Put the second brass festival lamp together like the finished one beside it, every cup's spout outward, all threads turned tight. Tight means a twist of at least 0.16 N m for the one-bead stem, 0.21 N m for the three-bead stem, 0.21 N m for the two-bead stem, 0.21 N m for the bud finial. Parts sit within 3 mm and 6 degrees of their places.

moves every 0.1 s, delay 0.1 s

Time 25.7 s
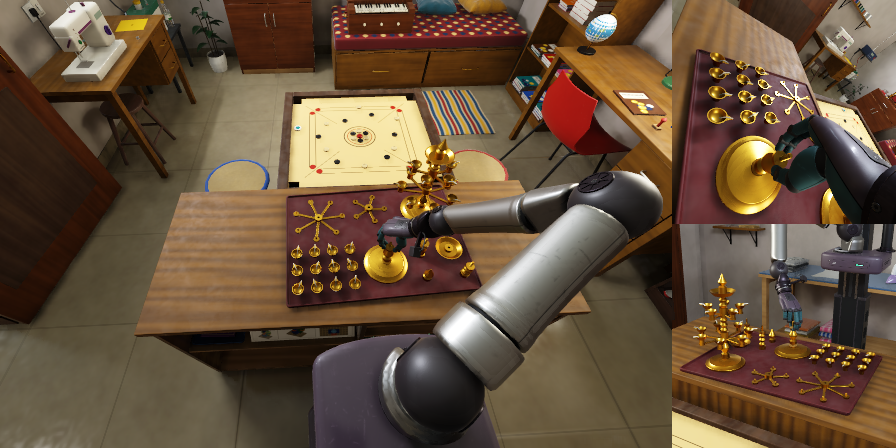C555 R543700371500600500416500554020t516528624i524563625m507564626r490543556l478542551e598579314 E494554

R500501499
R500498500t501522493i498492498
hold
hold
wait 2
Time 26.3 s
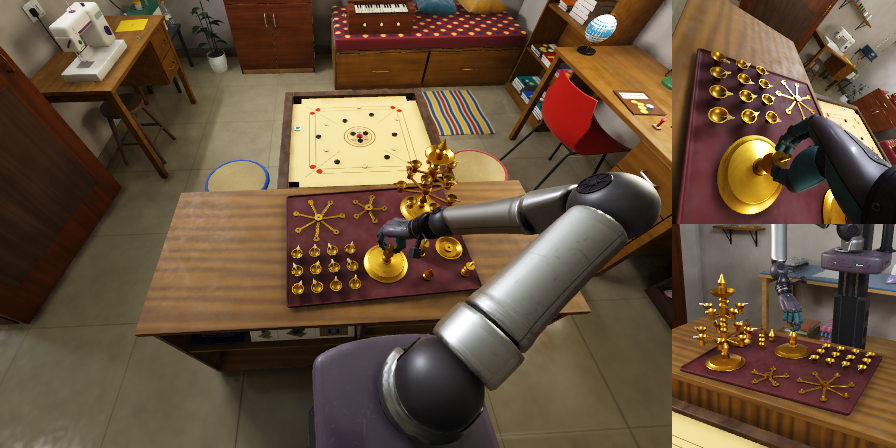C555 R543701371500600500416500554020t516527624i524562625m507563625r490543556l478542551e598580314 E494554

hold
R499498501500522500500
R499498501500544500500t501523492i498491496m499490495
R500498501500562500500
R500499501500568500500i499493497m499491496e507515500
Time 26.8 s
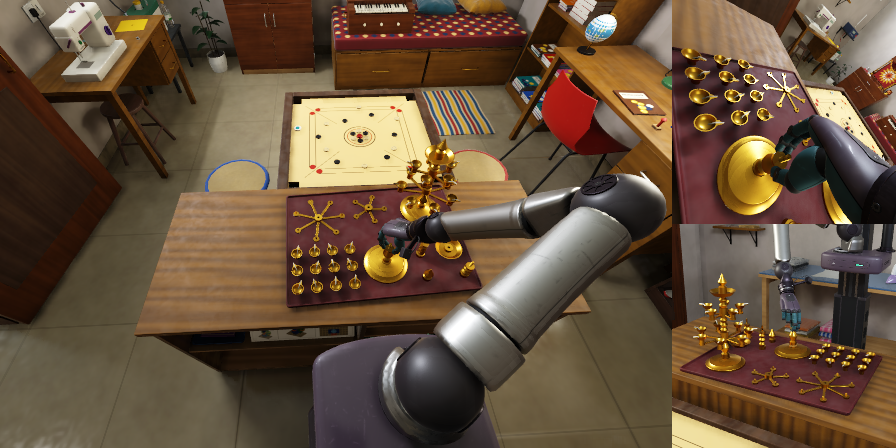C555 R543701371500600500434500575020t516526624i523561625m507562625r490543556l478542551e599579313 E494554

R500498500500570499500
R501498500500571499500e495530521
R501498500500570499500
R501498499500570499500e478536536
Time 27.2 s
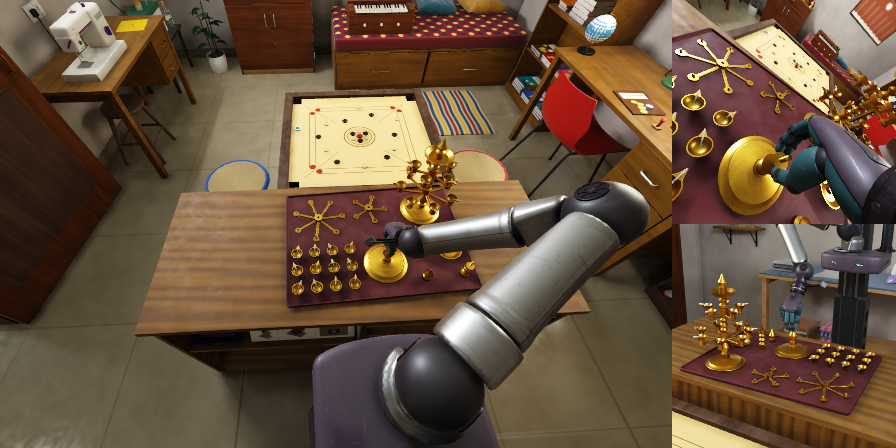C555 R543701372499600499509501600020t514526624i524561624m506562625r490543556l478542551e600585316 E494554

R500498499500570499500
R500498499500570499500e471539536
R500498499500570499500
R500498499500570499500e473540527
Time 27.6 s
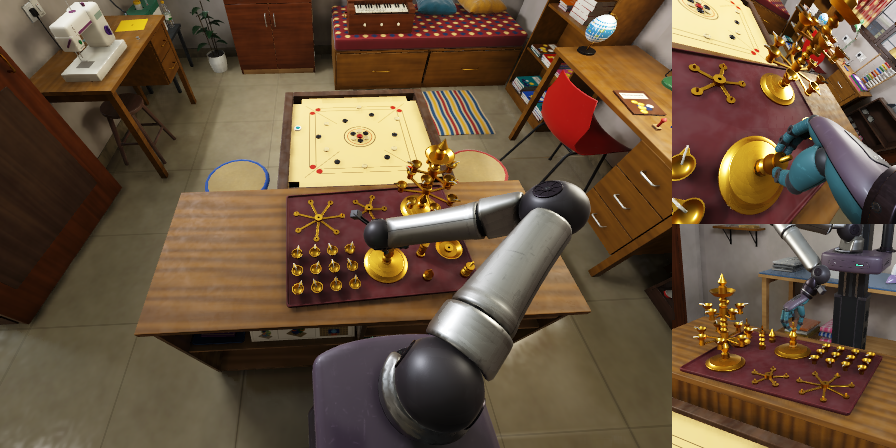C555 R544701372499600500578501563020t513526624i524561624m506563625r490543556l478542551e593597327 E494554

R500498498499571499500t505524492
R500499498499571499500e477524518
R499499498499570499500
R499498498500570499500
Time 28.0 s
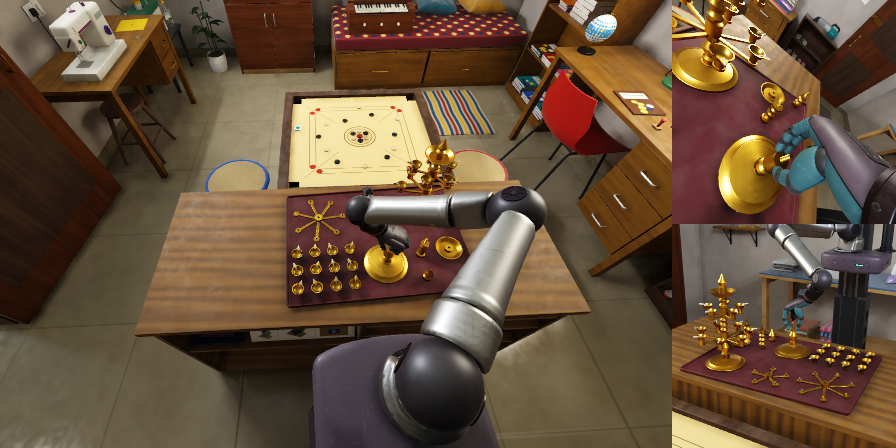C555 R544702371500600500599500487020t513527624i524561625m506563625r490543556l478542551e585609334 E494554

R499498498500570500500
R499498499500570500500t505522493i498491497m499488495
R499498499500570501500e500492501
R499499499500570501500
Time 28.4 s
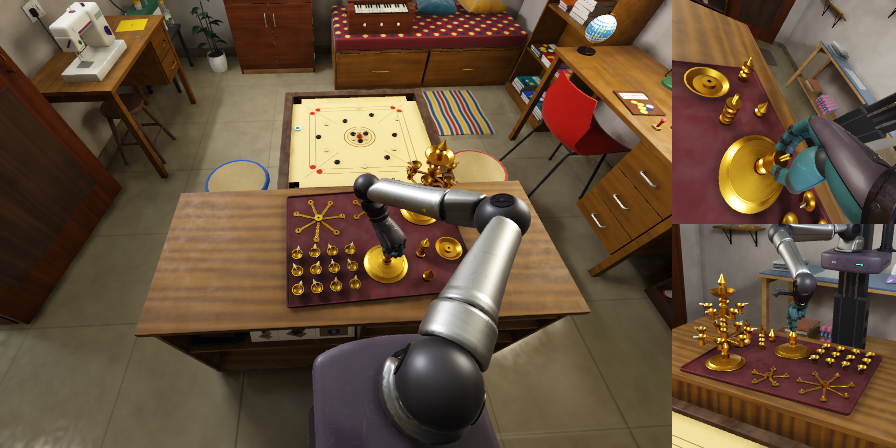C555 R544702371500600500559500419020t515528624i524563625m506564625r490543556l478542551e583616336 E494554

R499498500500570500500
R499498499500570501500
R499499500500570501500
R499499500500570501500t500521493i498489497e541513464
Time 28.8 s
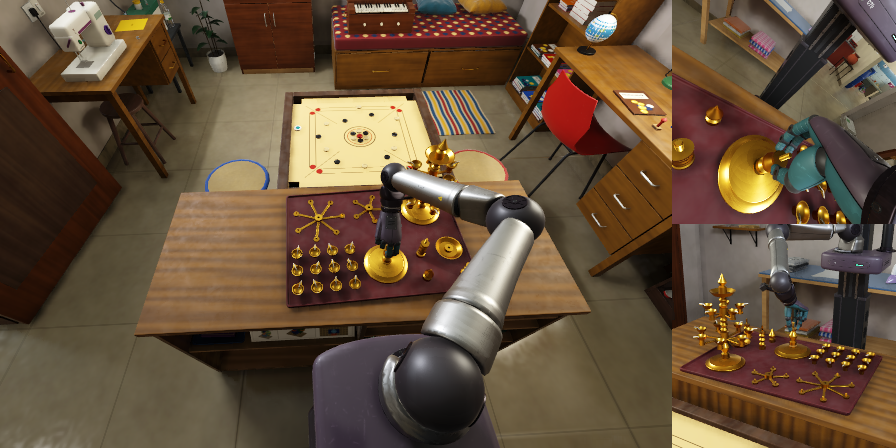C555 R544701371500600500482500402020t517529624i524563625m505563625r490543556l478542551e587614333 E494554

R499498500500570500500
R498498500500570500500
R498499500501570500500
R499499500501569500500
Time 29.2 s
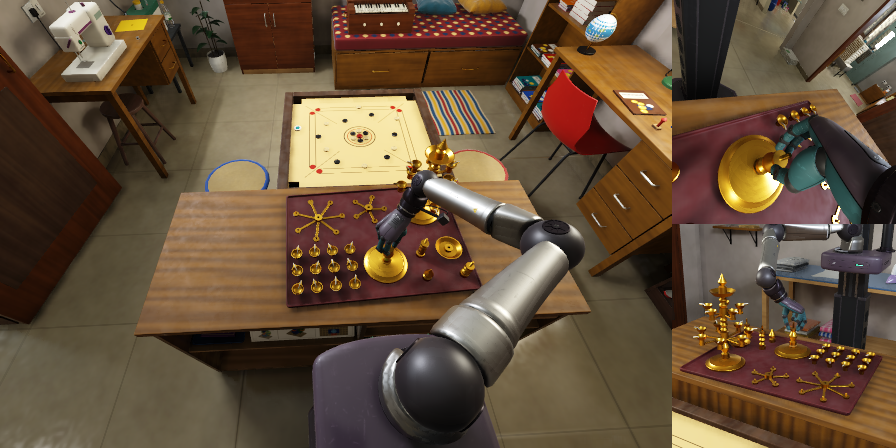C555 R543701371501600500416500445020t517528624i524563625m505563625r490543556l478542551e601616320 E494554

R499499501501569501500
R499499501501569501500
R499499501501565501500t499522493m500490496
R498499501501561500500
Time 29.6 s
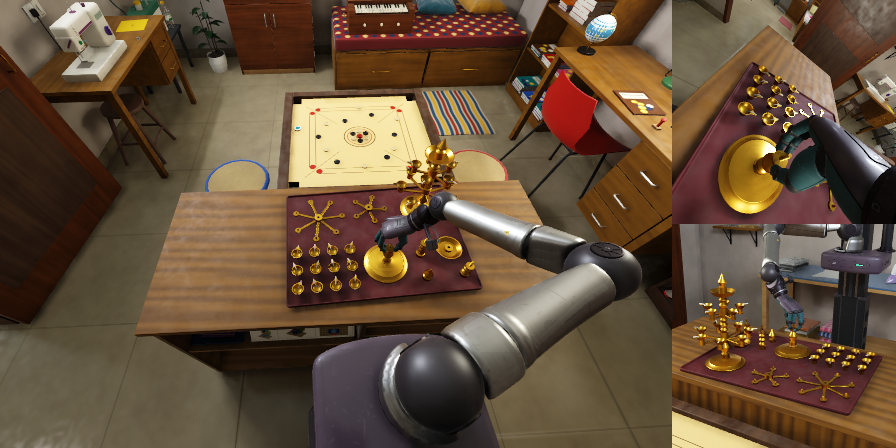C555 R543701371501600499403501522020t517528624i524563625m505563625r490543556l478542551e612611305 E494554

R499499501501548500500
R499498501501529500500
hold
Ri499492497
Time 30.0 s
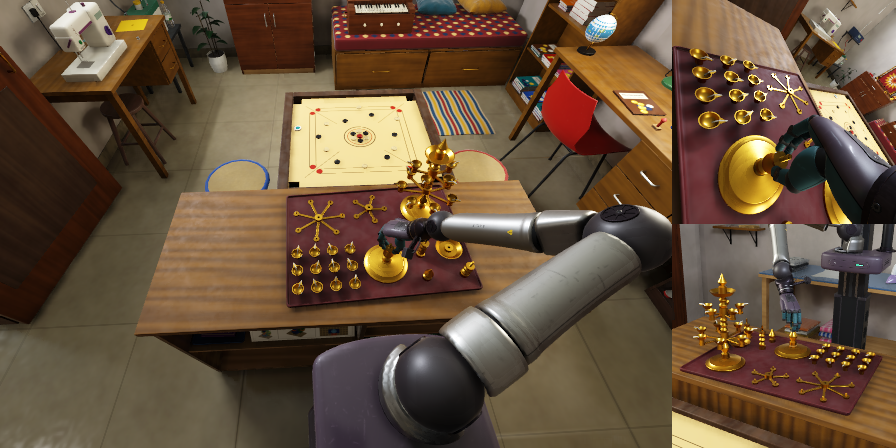C555 R543701371500600499426501567020t515527624i523562625m506562625r490543556l478542551e607589307 E494554

hold
hold
R500498499500500500500
hold
hold
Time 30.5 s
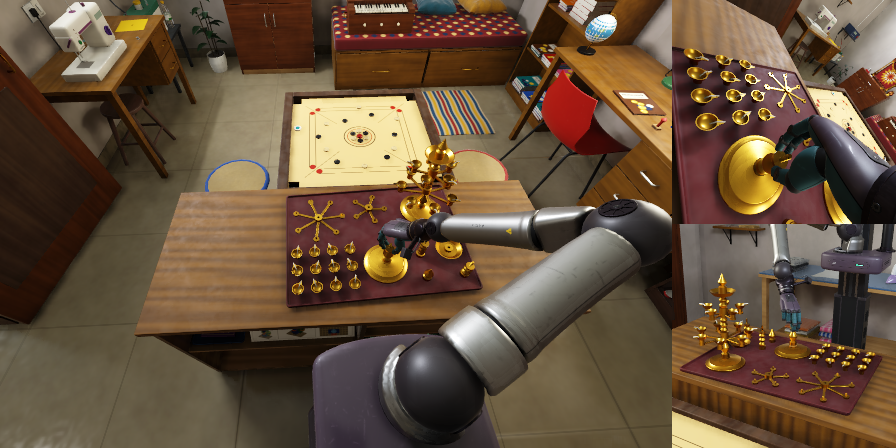C555 R543701371500600499427500569020t515527624i524562625m506563625r490543556l478542551e606587308 E494554

hold
R499499500501501499500t500520494i499493498m500491497
R499500501501502499500t500508498i499497499m500496499
R499500501501501499500t500499500i500501500m500501500
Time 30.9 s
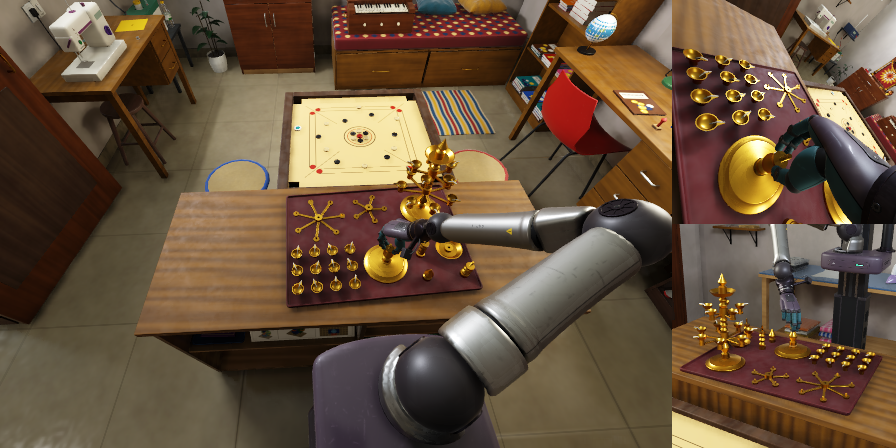C555 R543701371500600499428500569020t515527624i524562625m506563625r490543556l478542551e606587308 E494554

R500500501500495500500t500497500i500503500m500503500
R500500500500480500500t500497500i500505500m500505500e526545478
R501500499500464500500t499496500i500507501m500507500r500498504l500499503
R501499498500450500500r500499504
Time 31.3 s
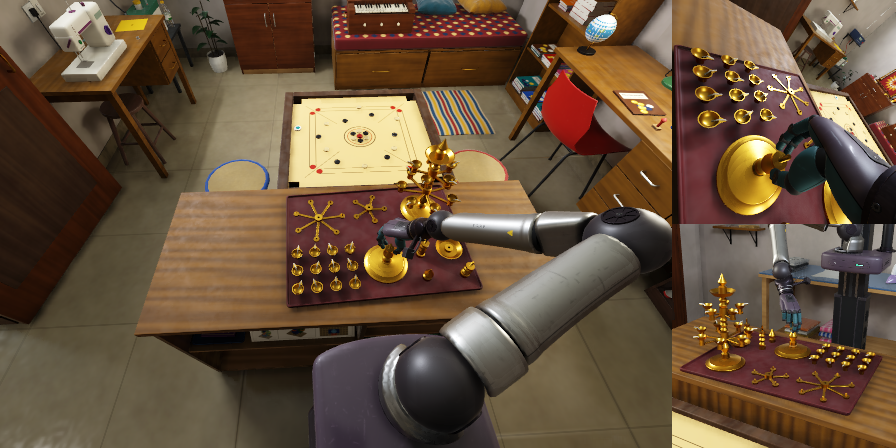C555 R543702371500600500421501561029t515522625i524566625m506567625r490543556l478542551e608590307 E494554

R501499498500441500500t500499500i500504500r500498507l501498506
R500499499500435501500t500501500r500500504l500500503
R499499499500431501500r500501503l500500503
R499499499500430501500r500500502l500500502
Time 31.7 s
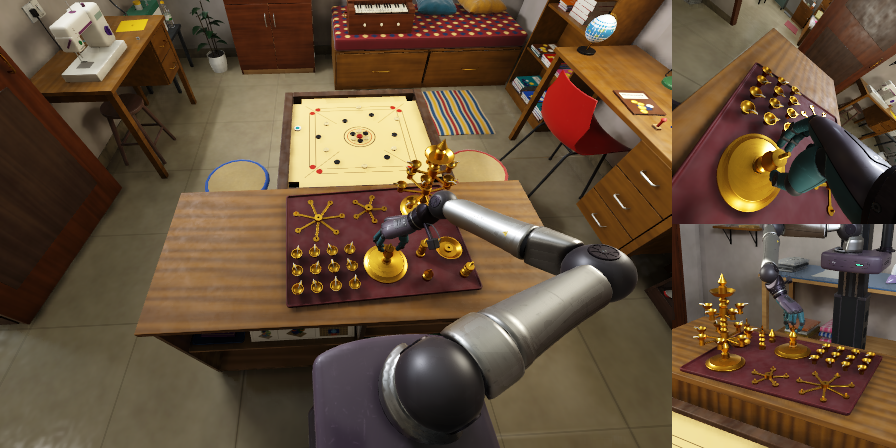C555 R543702372501600500400501498035t515521625i524571625m506571625r490541563l478540556e612613304 E494554

R499499498499429500500t500501500m501501500
R499499498499430499500
R499499498499430499500r500499501l501500501e453490550
R499499499500430499500
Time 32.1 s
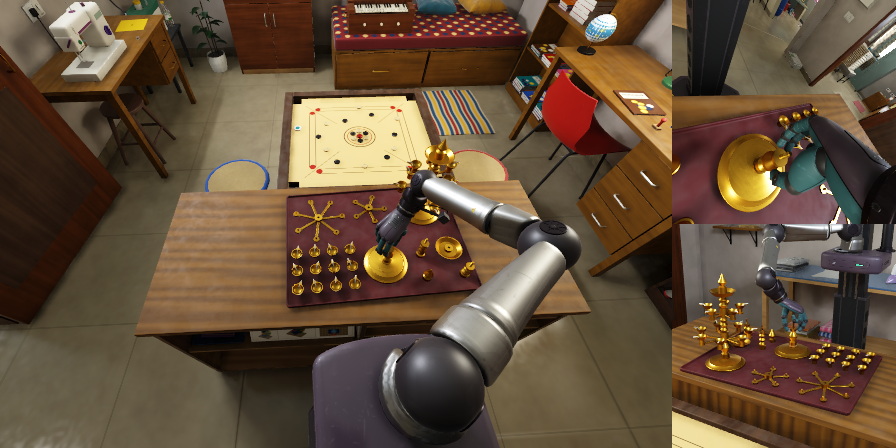C555 R543702371499600501433500426034t515522625i524571625m507572625r490541564l478540558e600617320 E494554

R500499499500429499500r500499501
R500498500500429499500r500500501l500499501
R500498500500430499500
R500499499500430498500
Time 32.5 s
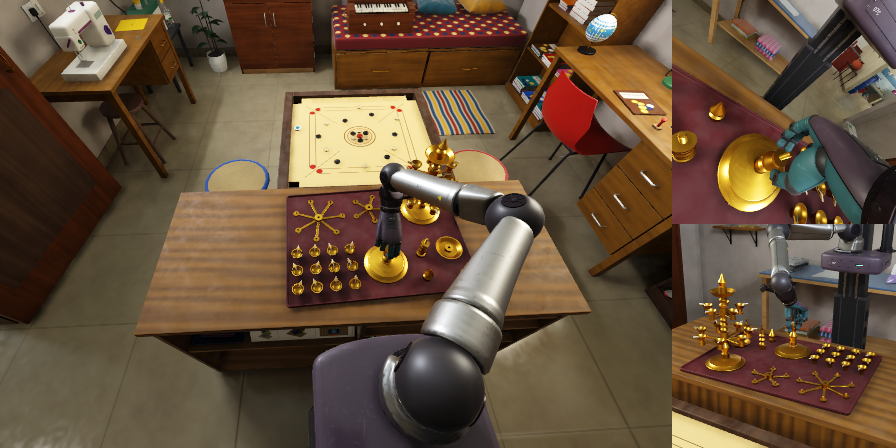C555 R544701371499600500508500400034t515522625i524571625m507572625r490540566l479539559e587613333 E494554

R500499499500430499500e478480513
R499499499500430499500
R500499500500430499500
R499499500501430499500e497474499
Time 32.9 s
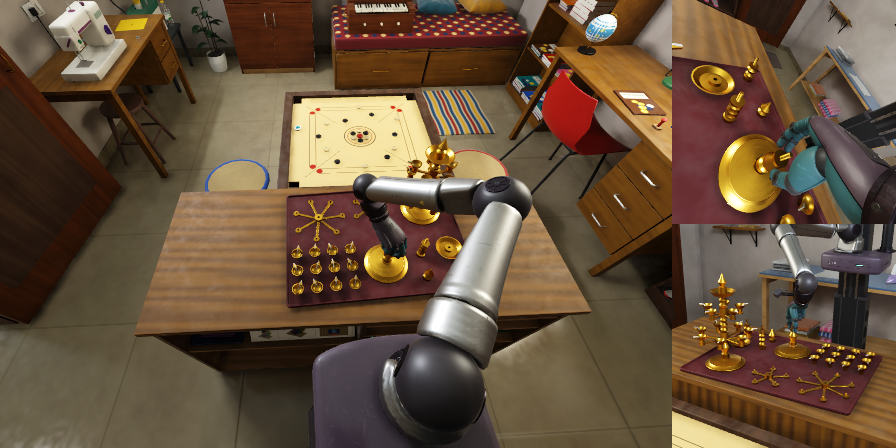C555 R544701371499600500578500437034t515522625i524571625m507572625r490540566l479539560e579606338 E494554

R500499499500430500500
R500499499500430500500
R500499499500431500500e512470486
R500499499500431500500
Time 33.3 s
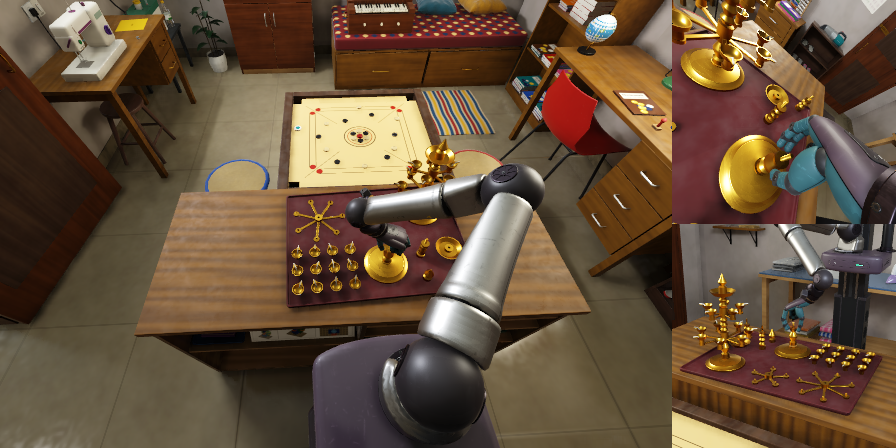C555 R544702371500600500599500514034t515522625i524571625m507572625r490540566l479539560e579597337 E494554

R500499498501431500500e522470476
R500499498501430500500
R499499498501430500500e528473467
R500499498500430500500
